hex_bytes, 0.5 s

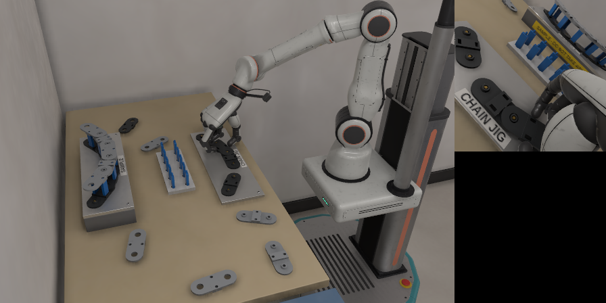R -23 819 1257, 1 100 0, -84 1 -54, 28, tips 23 32 155, 24 99 157, 9 64 89, -14 60 80, -31 60 72. Base. Camera 828, 0 55 83, 100 0 0

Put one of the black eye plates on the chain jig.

7F380176D80080A80CC418008008007F082F81080080080080F7FC8037F08097F7800800800
